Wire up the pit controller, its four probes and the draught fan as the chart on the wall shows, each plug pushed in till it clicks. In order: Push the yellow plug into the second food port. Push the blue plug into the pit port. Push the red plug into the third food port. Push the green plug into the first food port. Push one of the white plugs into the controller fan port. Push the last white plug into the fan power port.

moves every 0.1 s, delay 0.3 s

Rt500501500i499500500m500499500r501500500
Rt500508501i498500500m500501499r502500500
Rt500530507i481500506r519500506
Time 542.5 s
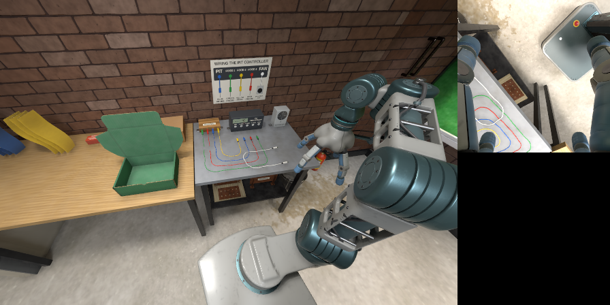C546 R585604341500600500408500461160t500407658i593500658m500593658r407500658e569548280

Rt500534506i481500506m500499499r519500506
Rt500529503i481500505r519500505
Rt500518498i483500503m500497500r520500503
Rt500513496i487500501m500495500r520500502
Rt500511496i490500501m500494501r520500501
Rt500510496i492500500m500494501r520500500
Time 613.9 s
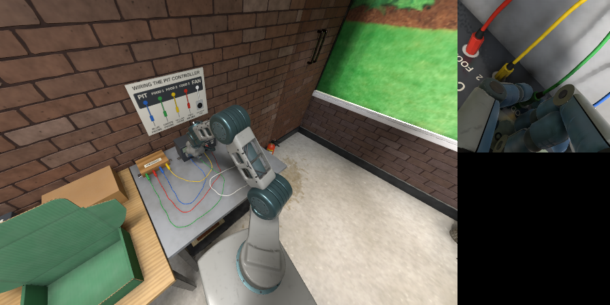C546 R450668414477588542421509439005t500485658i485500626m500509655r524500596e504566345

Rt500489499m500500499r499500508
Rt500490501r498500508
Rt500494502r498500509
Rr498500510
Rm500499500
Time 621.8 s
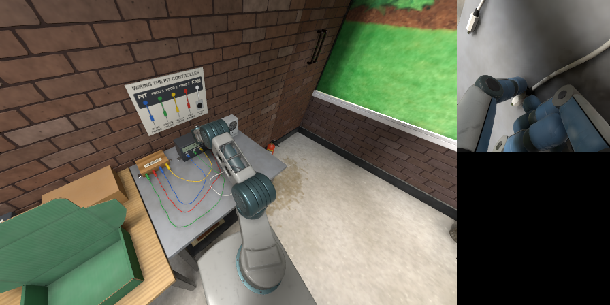C546 R514681405559578481453552572002t500475662i484500625m500496646r523500595e489592367

hold
R499499502
R499495502501499501500
R499488502501497502500
R500481501499495504500
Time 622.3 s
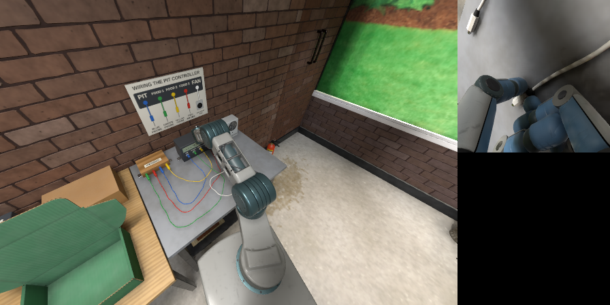C546 R514681405559579481453552571002t500477661i484500625m500497646r523500596e489592366

R498475502497488509500e522471487
R496472503495481514500e532461481
R495473503495476516500
R492477504496474516500
R488482506497474516500
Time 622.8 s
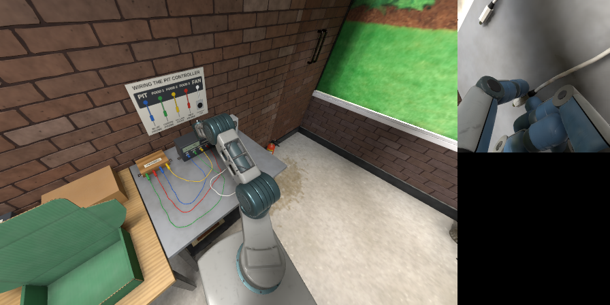C546 R513673406554583487440549563002t500479661i484500625m500499647r523500596e494584363

R488485508498474515500
R486490509500473514500
R484494510501472513500
R484498510502472512500
R485501511503472512500
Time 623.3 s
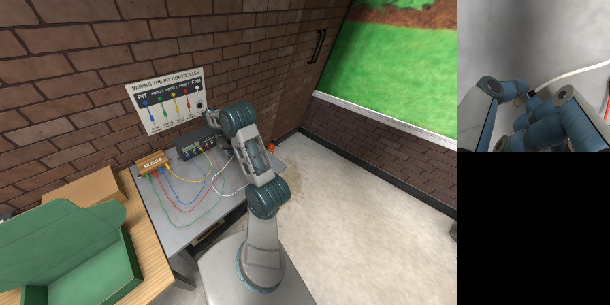C546 R507663409532595503408530524002t500479661i484500625m500499647r523500596e509567353

R485502511505472511500
R485503512506472510500
R483504513507472509500
R483505514509472509500
R482506516511472508500
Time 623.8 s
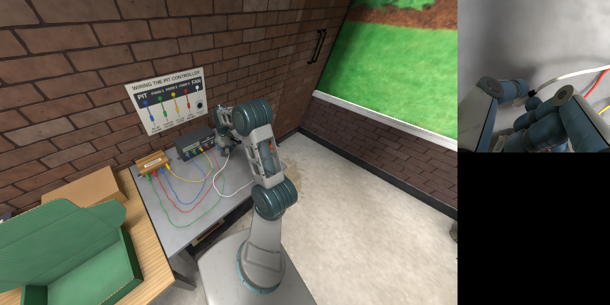C546 R498663415507598518404511475002t500479661i484500625m500499647r523500596e520562348

R481507519511474507500
R480509521509480505500
R482510521506488503500
R486508517
R490506513
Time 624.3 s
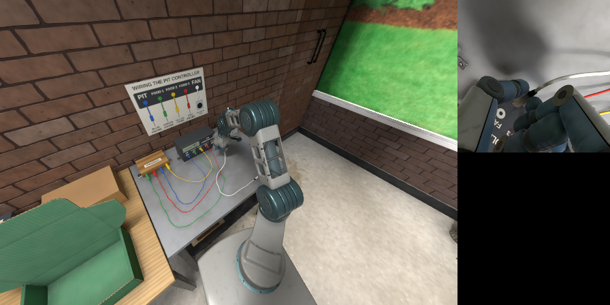C546 R487666424481593531427508432002t500479661i484500625m500499647r523500596e525564351

R496503507
hold
hold
hold
hold
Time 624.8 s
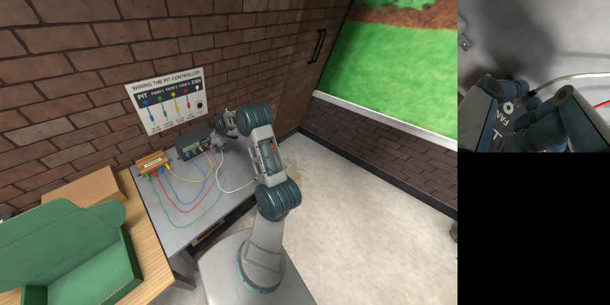C546 R482669430478592533430509429002t500479661i484500625m500499647r523500596e523568355

R499500501500501500500
R497500501499504499500
R495500501499506499500
R494499501498507498500
R495499501498507498500
R495499501498507498500
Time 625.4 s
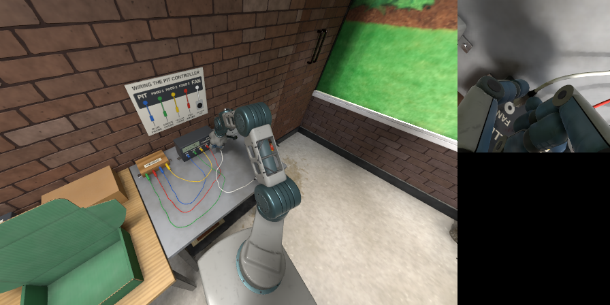C546 R481669430480592533428509431002t500479661i484500625m500499647r523500596e522568355

R496500502499506499500
R497500503
R498500503
R497499503
R497500503
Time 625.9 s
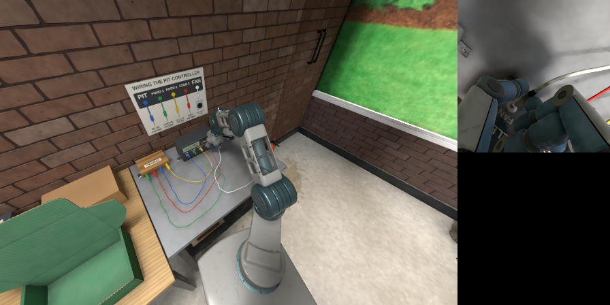C546 R479669431486594532421509440002t500479661i484500625m500499647r523500596e517569356

R497500503
R497500504
R496499505
R496499505
R500500500500500500500
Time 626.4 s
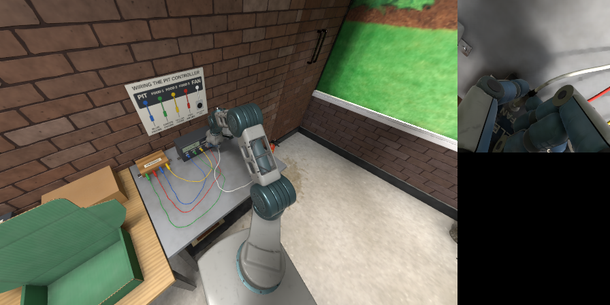C546 R478669432486594532420509440002t500479660i484500625m500499647r523500596e515570357

hold
hold
hold
hold
hold
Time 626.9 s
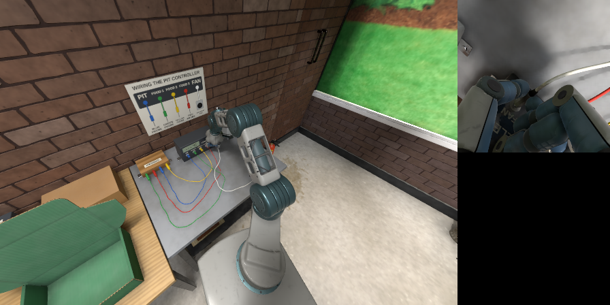C546 R478669433486594532420509440002t500479660i484500625m500499648r523500596e515570357

R500499499501499501500
R499498499505499503500
R499498500508500506500
R498498501506500506500
R497498503
R496498504
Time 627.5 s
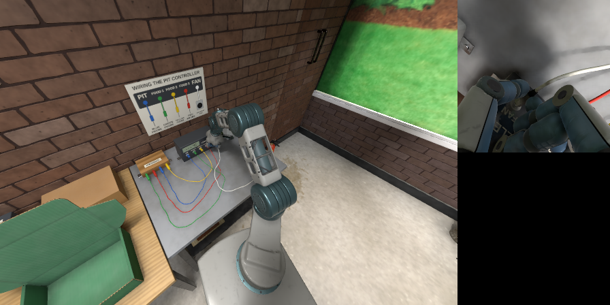C546 R478669433482591537420509441002t500479660i484500625m500499648r523500596e517569355

R495498505501499500500
R495498505
R494499506
R493499507
R493499507
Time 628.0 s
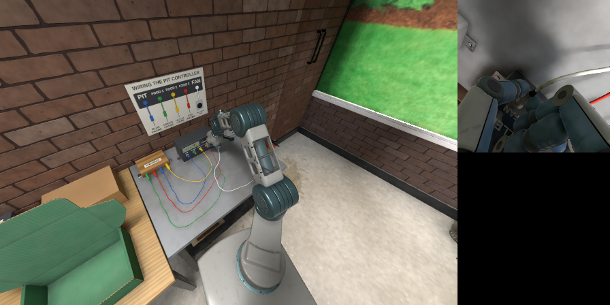C546 R477668433480590539420508441002t500479660i484500625m500500648r523500596e518569355

R493499506
R493499506
R492499507t500512496m500489492r501500505
R491499508t500517493
R499500500500500500500t500522490r500500506
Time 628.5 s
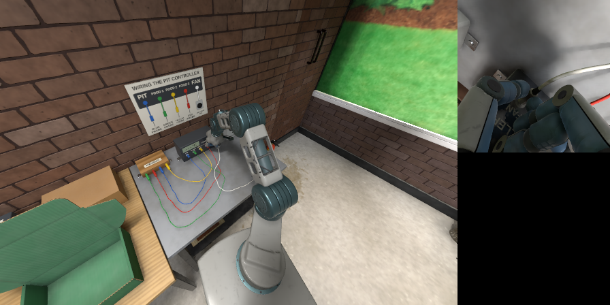C546 R477668434481590539420508441002t500480660i484500625m500500648r523500596e517569356

Rt500524487r499500508
Rt500524486r499500509
Rt500524486r499500508
hold
hold
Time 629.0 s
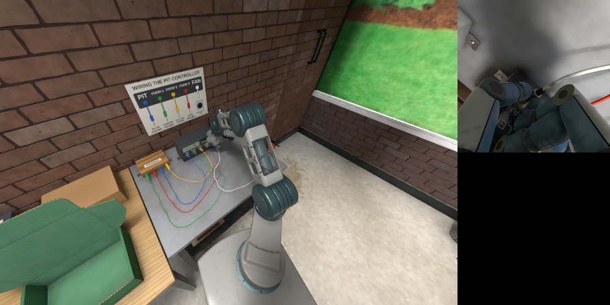C546 R477668434481590540420509441001t500484659i485500626m500504650r524500596e518569355

hold
R497500499500499500500t500491498m500496500r500500503
R496500498t500491498r500500505
R497501499500499500500t500491498m500497500r500500507
Rt500491498m500499501
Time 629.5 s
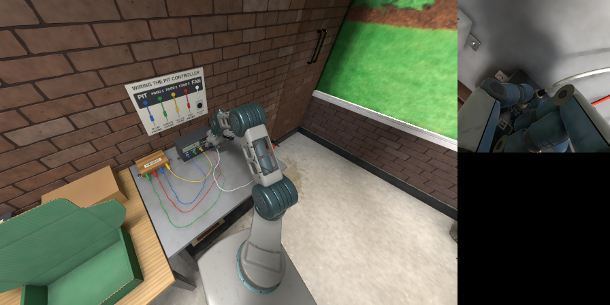C546 R477668434481590540420509441000t500486657i485500626m500505652r524500596e517569356

Rt500485501m500499501r499500508
Rt500483503m500498500
Rt500489503r498500509
R501500501m500498500
hold
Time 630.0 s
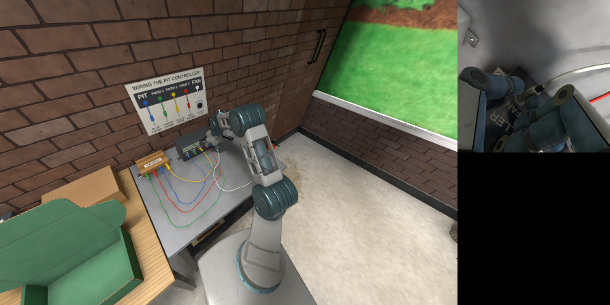C546 R476668434480589540420509440014t500467656i485500626m500501652r524500596e517569355

Rm500498500r498500509
Rm500498500r498500510
Rm500498500
Rm500498500
R499501500m500498500
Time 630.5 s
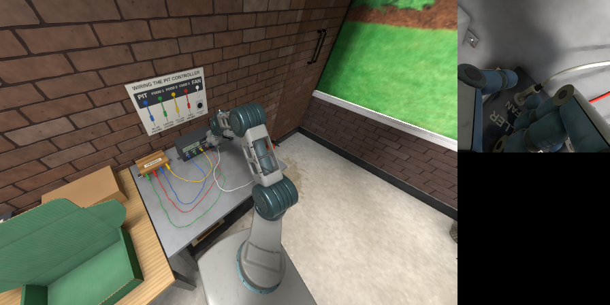C546 R477668434480590540420509440020t500460658i485500626m500499652r523500597e518569355

R497501499
R498503496501499501500m500498499
R501507492503498503500m500498500
R506508492503498503500r499500507
R507504497502499501500m500498500r500500504
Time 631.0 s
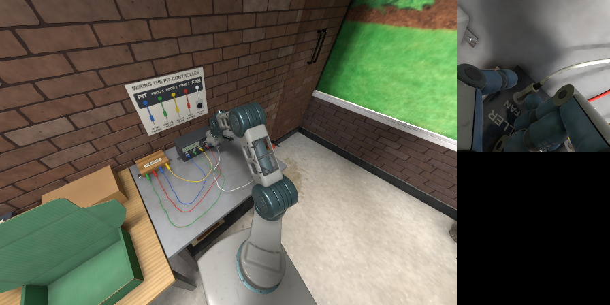C546 R476668433480589540420509440019t500460658i485500626m500497652r523500597e517569355

R505501502m500497499r500500502
R502501502m500497499
R501501501500500500500
hold
hold
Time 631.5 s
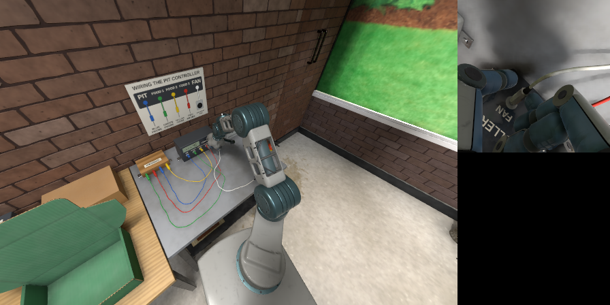C546 R478670432476587543421509439018t500460658i484500626m500497654r523500596e520568354

Rt500508503m500506501
Rm500503499
Rt500508503m500501499
Rt500513500
Rt500515498
Rt500517496
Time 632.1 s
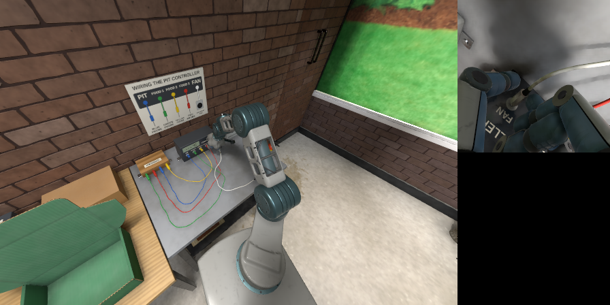C546 R478670432476587543421509439016t500466660i484500625m500500654r523500596e520568354

Rt500518495
Rt500519493
Rt500521491
R499500500t500523488
R499500500t500524486
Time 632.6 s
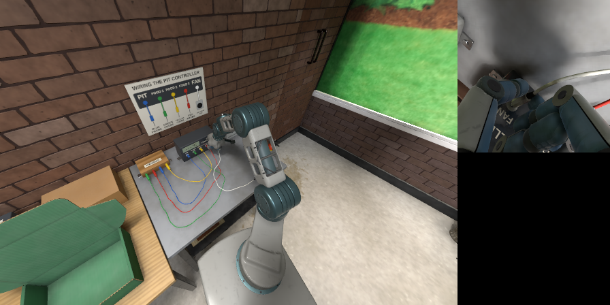C546 R478670432476587543421509439006t500479661i484500625m500504656r523500596e520568354

Rt500514490
Rt500500499m500491495
Rt500495502
Rt500495503
Rt500497502
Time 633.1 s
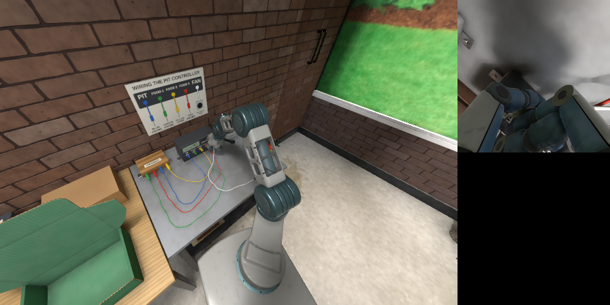C546 R478670432476587543422509439000t500495654i484500625m500509658r523500596e520568354

Rt500492501m500498497
Rt500491498m500498497
Rt500491498m500497497
Rt500489499m500496496
Rt500485501m500496496
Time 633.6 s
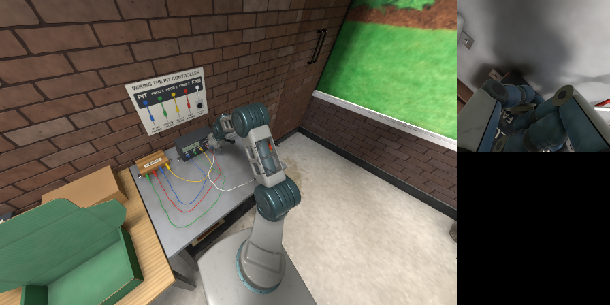C546 R478670432476587543422509439000t500487657i484500625m500504655r523500596e520568354

Rt500484502m500496496
hold
hold
hold
hold
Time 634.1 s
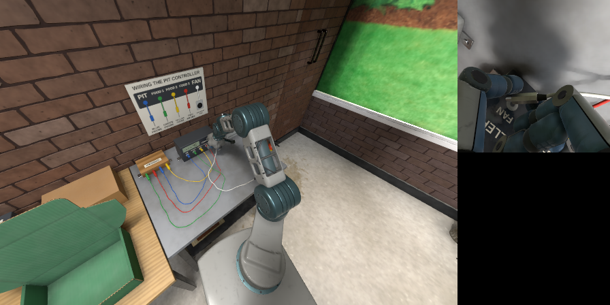C546 R478670432476587543422509439014t500466657i484500625m500499650r523500596e520568354

hold
hold
hold
R506498492
R511496484500501499500
R511496482500506496500
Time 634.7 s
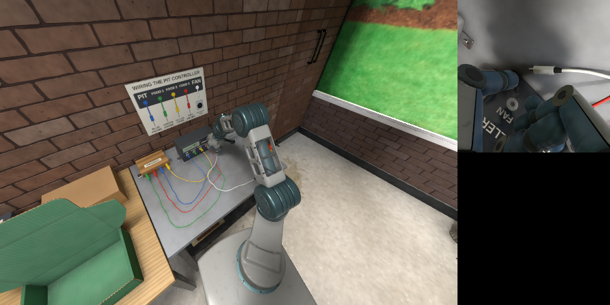C546 R478670432476587543422509439018t500461657i484500625m500498649r523500596e520568354

R507499485499511491500
R503502487499514488500
R502502489500515488500
R502503490501515488500
R501504491501515488500
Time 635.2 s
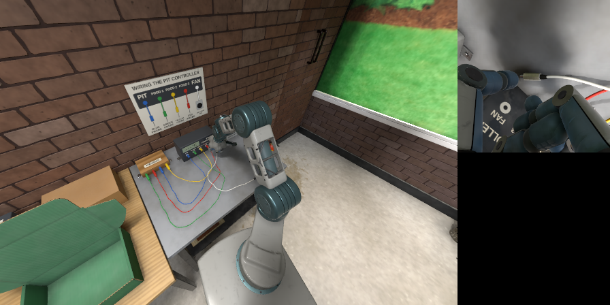C546 R482669425485589544418513445018t500461657i484500625m500498649r523500596e519564349

R499505491502515488500
R499506492503515487500
R499509493503515487500
R498511495503514488500
R497514497503513489500
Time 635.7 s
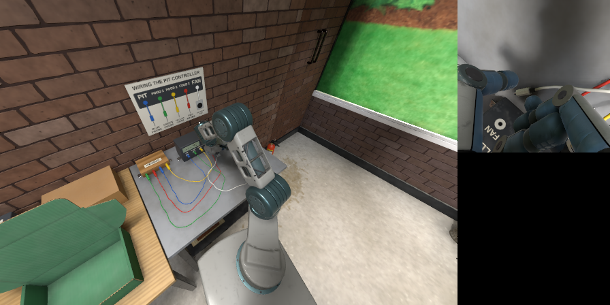C546 R484671420518587545410533470018t500461657i484500625m500498649r523500596e499567347

R496516499503511491500
R496516500502507494500
R497514502
R498510502
R498508502
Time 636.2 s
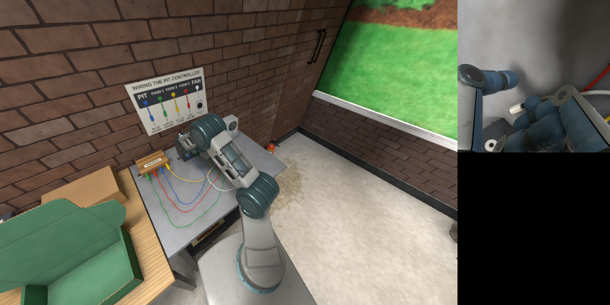C546 R484677418542580542414549491018t500461657i484500625m500498649r523500596e484577350

hold
Rr501500503
hold
hold
R500505501r501500503
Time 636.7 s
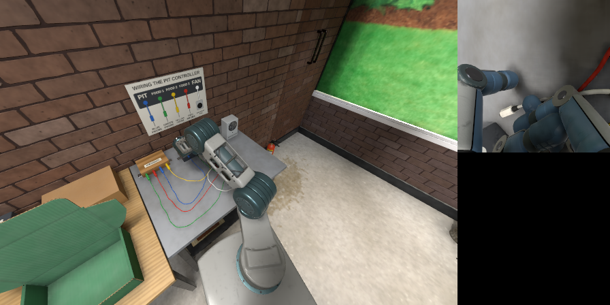C546 R482681419544579542414551494015t500461657i484500625m500495646r523500596e480582351

R501506500
R504506496
R509506490500499499500
R513505486
R514505485
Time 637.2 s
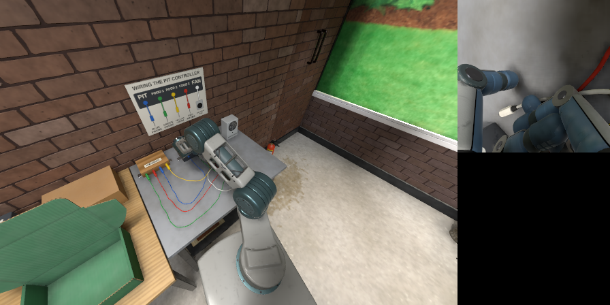C546 R482681419544579542414551494014t500461657i483500624m500494645r523500595e480582351

R513505485
R513505484
R514505485
R514505485
R514505485
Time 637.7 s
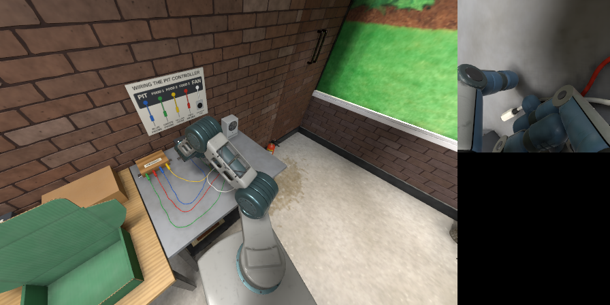C546 R486681413544578544415552494014t500461657i483500624m500494645r523500595e482578349

R513504486
R509500490
R505496495
R502492498
R501489499
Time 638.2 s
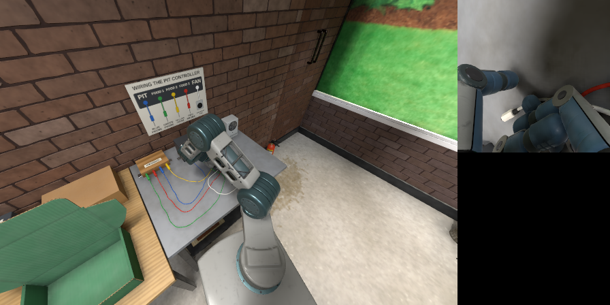C546 R492681407544578544415552494014t500461657i483500624m500494645r523500595e485574346

R500488500e509494495
R500489500
R501493500
hold
hold
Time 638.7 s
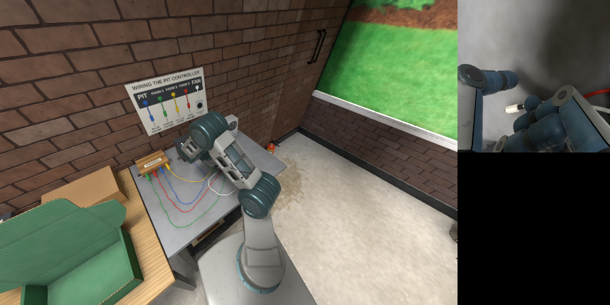C546 R493677405544579543415552493017t500461657i484500625m500498648r523500595e488571344

hold
R496497507
R491494515500500501500
R487494521500501501500
R486495522
